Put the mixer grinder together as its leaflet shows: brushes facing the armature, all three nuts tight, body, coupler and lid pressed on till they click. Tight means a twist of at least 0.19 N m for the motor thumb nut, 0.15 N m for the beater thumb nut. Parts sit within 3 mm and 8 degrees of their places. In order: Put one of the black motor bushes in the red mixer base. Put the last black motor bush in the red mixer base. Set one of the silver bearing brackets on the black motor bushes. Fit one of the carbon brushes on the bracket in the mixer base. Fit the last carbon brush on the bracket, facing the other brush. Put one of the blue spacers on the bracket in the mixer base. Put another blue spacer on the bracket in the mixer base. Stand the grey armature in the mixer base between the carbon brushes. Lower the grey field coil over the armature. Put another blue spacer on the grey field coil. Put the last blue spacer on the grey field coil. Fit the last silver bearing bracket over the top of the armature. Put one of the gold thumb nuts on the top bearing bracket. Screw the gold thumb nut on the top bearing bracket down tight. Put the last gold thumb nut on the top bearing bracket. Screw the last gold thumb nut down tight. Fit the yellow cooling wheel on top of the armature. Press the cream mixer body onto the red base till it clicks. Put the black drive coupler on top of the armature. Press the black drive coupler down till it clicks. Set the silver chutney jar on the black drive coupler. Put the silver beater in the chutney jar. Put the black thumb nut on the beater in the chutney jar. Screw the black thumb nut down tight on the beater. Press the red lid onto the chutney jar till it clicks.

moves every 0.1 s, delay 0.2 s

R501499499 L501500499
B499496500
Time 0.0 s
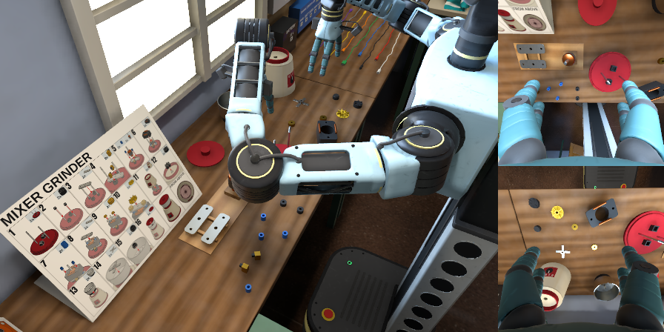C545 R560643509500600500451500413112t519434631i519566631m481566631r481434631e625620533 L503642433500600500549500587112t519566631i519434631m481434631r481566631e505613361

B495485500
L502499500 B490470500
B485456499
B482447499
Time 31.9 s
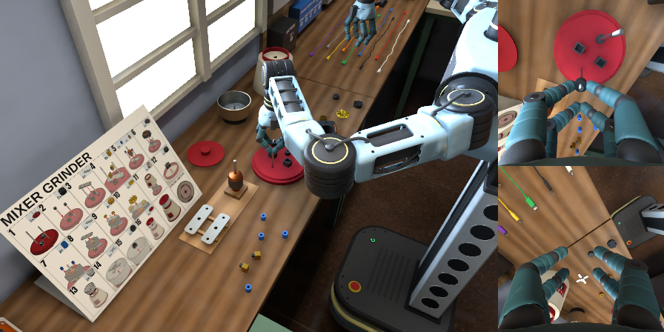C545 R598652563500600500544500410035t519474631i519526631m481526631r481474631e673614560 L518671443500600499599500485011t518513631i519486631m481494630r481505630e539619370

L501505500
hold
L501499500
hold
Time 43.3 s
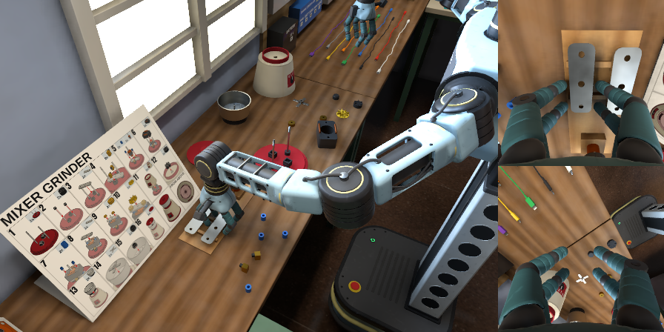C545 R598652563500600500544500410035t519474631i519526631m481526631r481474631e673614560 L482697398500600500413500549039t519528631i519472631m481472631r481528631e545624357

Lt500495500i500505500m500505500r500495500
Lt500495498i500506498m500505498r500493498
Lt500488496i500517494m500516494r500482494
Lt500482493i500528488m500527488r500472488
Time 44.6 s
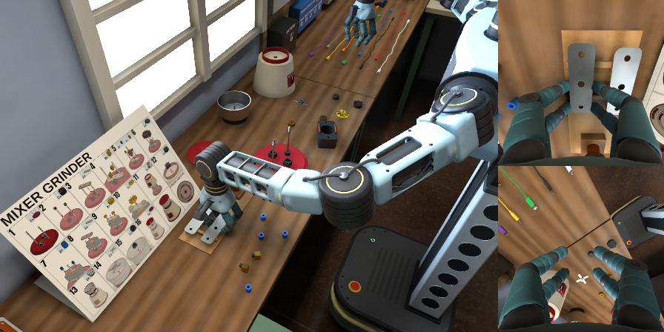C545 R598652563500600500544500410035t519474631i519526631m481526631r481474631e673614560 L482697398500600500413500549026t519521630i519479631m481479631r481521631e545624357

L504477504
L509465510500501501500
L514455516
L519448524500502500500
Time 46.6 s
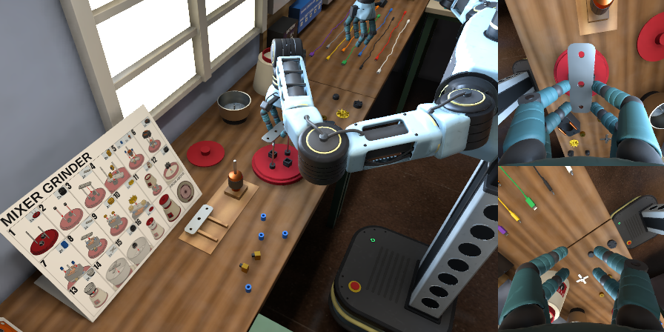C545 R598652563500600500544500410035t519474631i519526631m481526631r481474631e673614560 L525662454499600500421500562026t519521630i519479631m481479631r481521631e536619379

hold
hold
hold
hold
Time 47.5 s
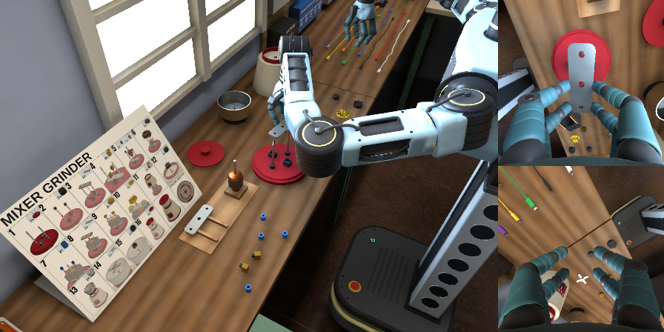C545 R598652563500600500544500410035t519474631i519526631m481526631r481474631e673614560 L529663459500600500422500563026t519521630i519479631m481479631r481521631e536620383

L501506499
L501507499
L501507499
L500507499
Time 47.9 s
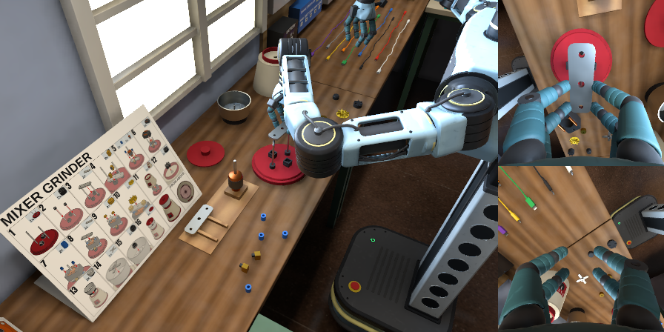C545 R598652563500600500544500410035t519474631i519526631m481526631r481474631e673614560 L529665459500600500422500562026t519521630i519479631m481479631r481521631e536621384

L500506499
L500506499
L501506499
L501507499
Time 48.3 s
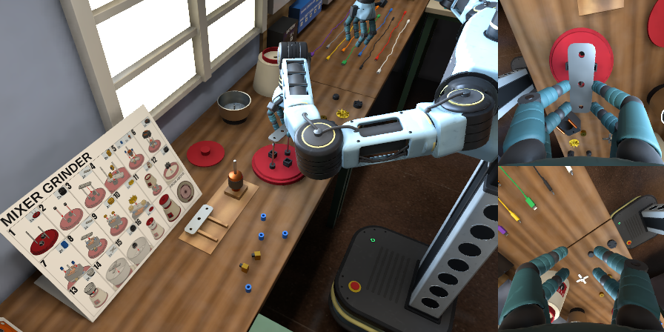C545 R598652563500600500544500410035t519474631i519526631m481526631r481474631e673614560 L529668459500600500422501562026t519521630i519479631m481479631r481521631e536622384

L501507499
L500507499
L500507499
L500507499
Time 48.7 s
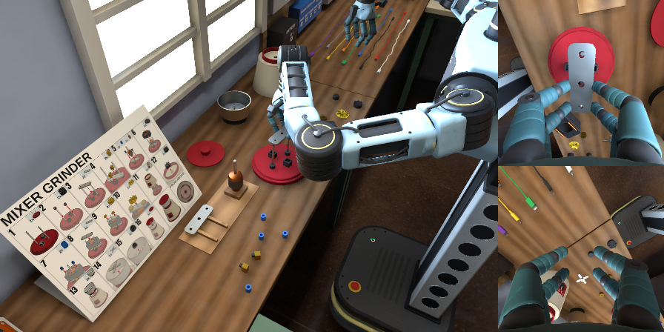C545 R598652563500600500544500410035t519474631i519526631m481526631r481474631e673614560 L529670459500600500422500562026t519521630i519479631m481479631r481521631e536622384

L501507499
L501506499
L501506499
L501505499
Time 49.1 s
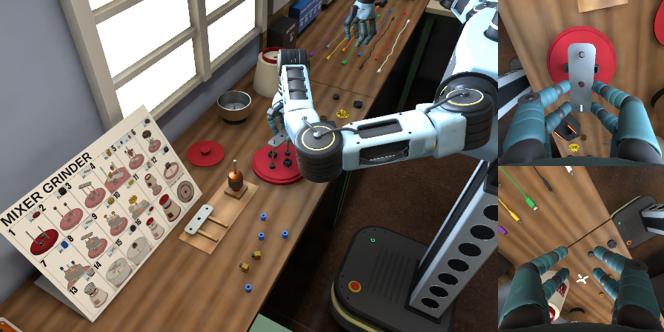C545 R598652563500600500544500410035t519474631i519526631m481526631r481474631e673614560 L529672459500600500422501562026t519521630i519479631m481479631r481521631e537623384

L501499499
L500499499
hold
hold
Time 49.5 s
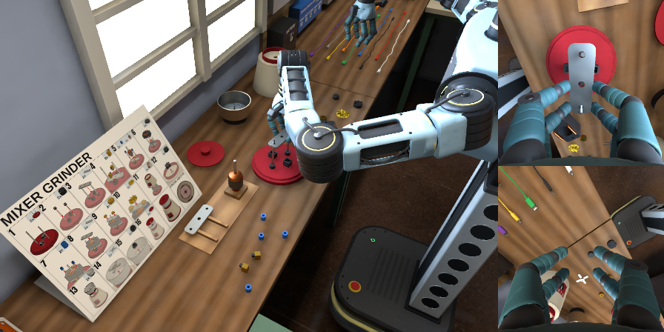C545 R598652563500600500544500410035t519474631i519526631m481526631r481474631e673614560 L529673459500600500422500562025t519521630i519479631m481479631r481521631e537624384

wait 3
L501499499
L501498499
L501497498
hold
L501500497
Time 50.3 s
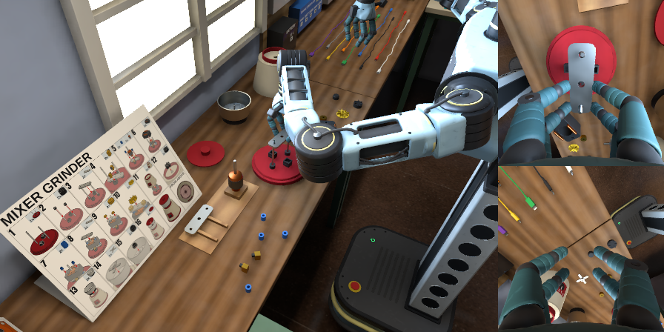C545 R598652563500600500544500410035t519474631i519526631m481526631r481474631e673614560 L529673459500600500422500562025t519521630i519479631m481479631r481521631e537624384

L501503498
L501506498
L501507498
hold
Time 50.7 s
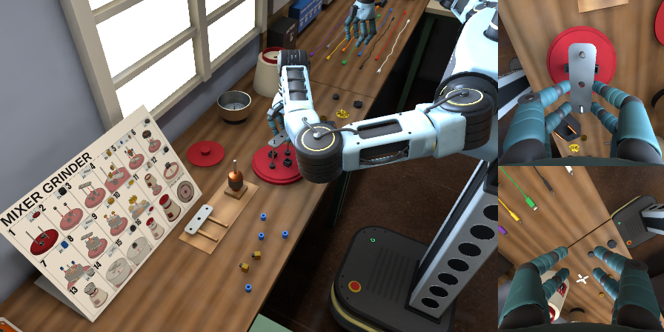C545 R598652563500600500544500410035t519474631i519526631m481526631r481474631e673614560 L529673459500600500422500562025t518521630i519479631m481479631r481521631e537624383

hold
L500499499
hold
hold
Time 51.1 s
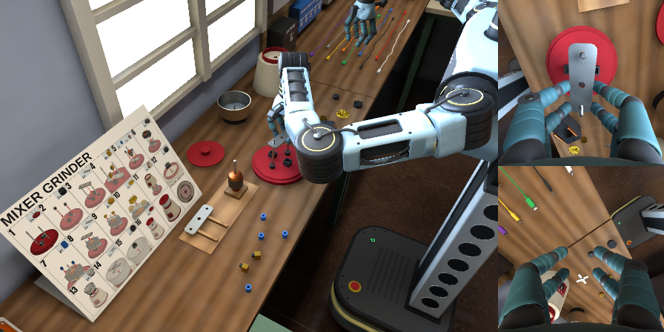C545 R598652563500600500544500410035t519474631i519526631m481526631r481474631e673614560 L529674459500600499422500562025t518521630i519480630m481479631r481521631e537624383

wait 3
L501500498
L501499498
L501498498
L501498498t500483494i500528487m500529486
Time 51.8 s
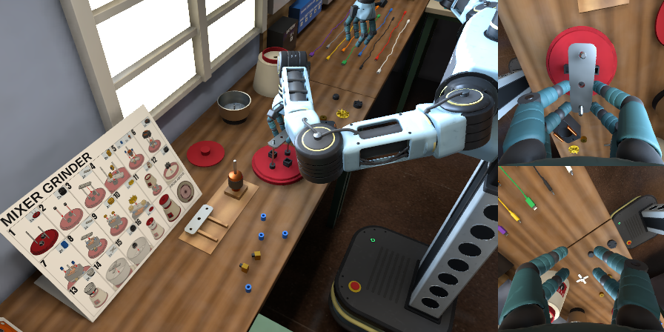C545 R598652563500600500544500410035t519474631i519526631m481526631r481474631e673614560 L529673459500600499422500562025t518521630i519480630m481479631r481521631e537624383

L502499497
L502501497
L501503498
L501499499
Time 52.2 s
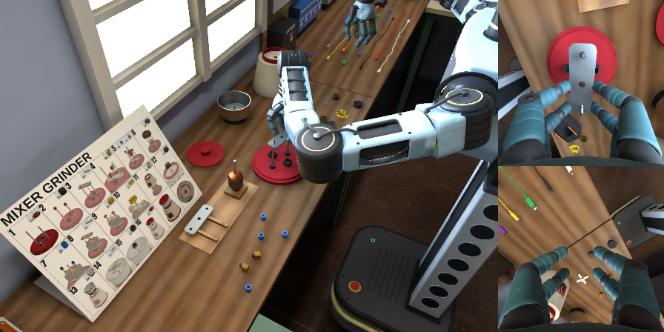C545 R598652563500600500544500410035t519474631i519526631m481526631r481474631e673614560 L529673459500600499422500563026t518522630i519480630m481479631r481521631e537624383

L501498498
L501498498
hold
hold
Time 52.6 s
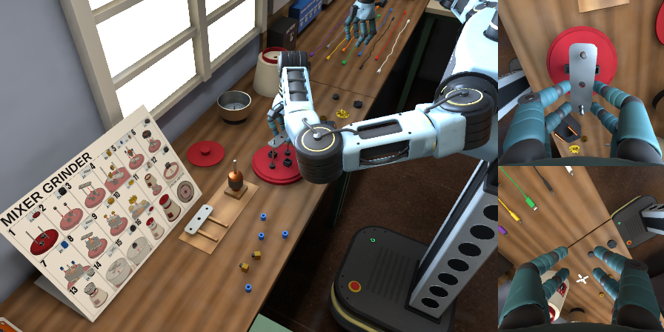C545 R598652563500600500544500410035t519474631i519526631m481526631r481474631e673614560 L529673459500600499422500563026t518522630i519480630m481479631r481521631e537624383

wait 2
L501499498
L501498498
L501497498
L501497497
L500499497
L500502498
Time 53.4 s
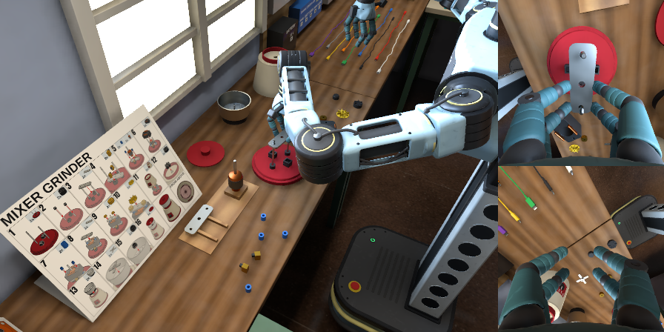C545 R598652563500600500544500410035t519474631i519526631m481526631r481474631e673614560 L529673459500600500422500563026t518522630i519480630m481479631r481521631e537624383

L501504498
L501506498
L501506498
L501499498
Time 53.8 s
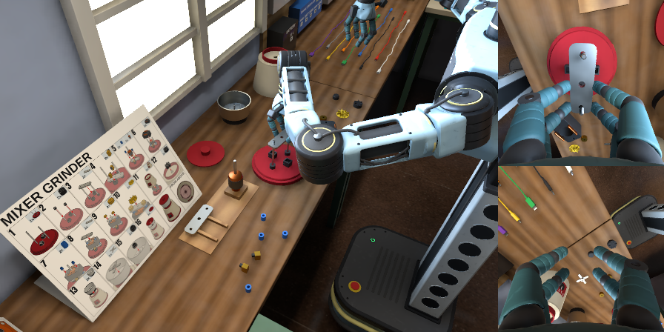C545 R598652563500600500544500410035t519474631i519526631m481526631r481474631e673614560 L529673459500600500422500562026t518522630i519480630m481479630r481521631e537624383

hold
hold
hold
hold
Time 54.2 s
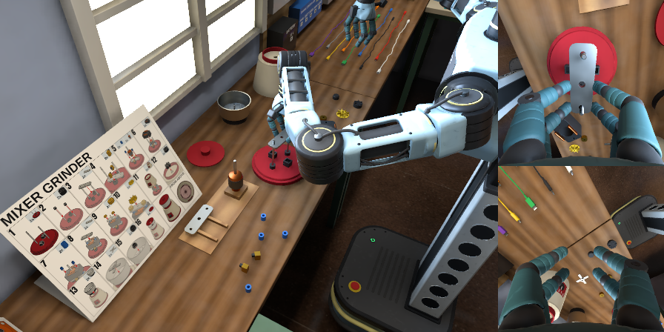C545 R598652563500600500544500410035t519474631i519526631m481526631r481474631e673614560 L529673459500600500422500563026t518522630i519480630m481479630r481521631e537624382

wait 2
L501498498
L501497499
L502497500
L502499500
L502502500
L501505499
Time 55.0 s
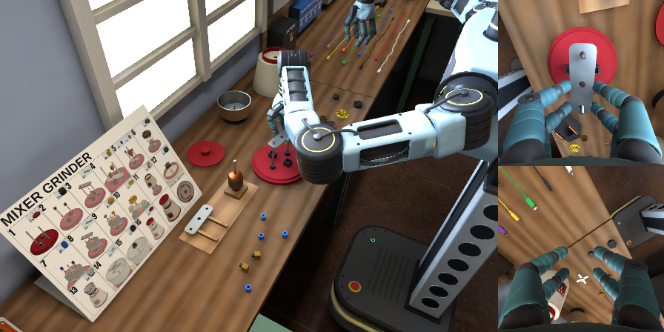C545 R598652563500600500544500410035t519474631i519526631m481526631r481474631e673614560 L529672459500600500422500562026t518522630i519480630m481479630r481521631e537624383

L501506499
L501506499
L501499499
hold
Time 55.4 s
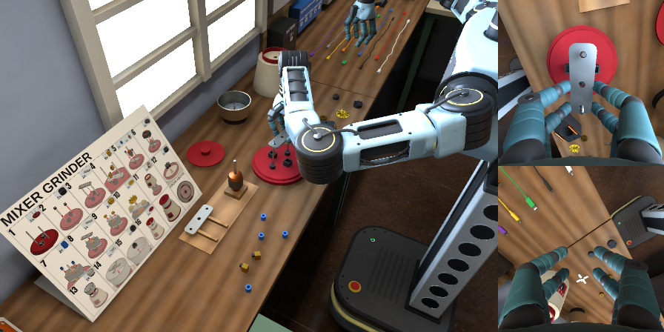C545 R598652563500600500544500410035t519474631i519526631m481526631r481474631e673614560 L529673459500600500422500562026t518522630i519480630m481479630r481521631e537624383

hold
hold
hold
hold
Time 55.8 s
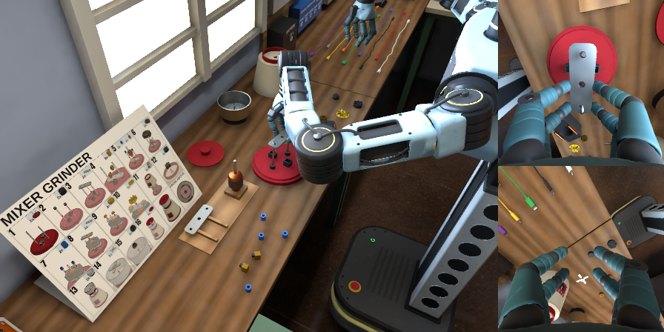C545 R598652563500600500544500410035t519474631i519526631m481526631r481474631e673614560 L529673459500600500422500562026t518522630i519480630m481479630r481521631e537624383

L501499499
L501498499
L501497498
hold
L501499498
L501502498
L501505498i500527488r500471486
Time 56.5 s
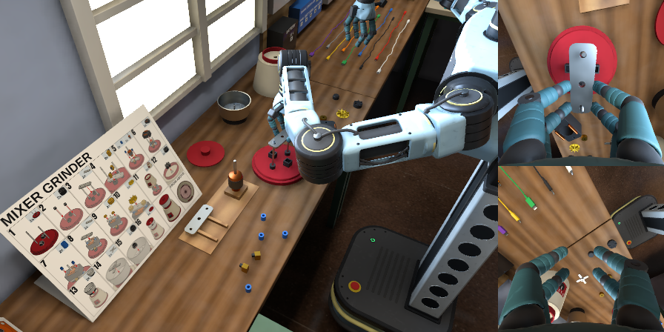C545 R598652563500600500544500410035t519474631i519526631m481526631r481474631e673614560 L529672459500600500422500562026t518522630i519480630m481479630r481521631e537624383

L501506498
L501506498
L501499498
hold
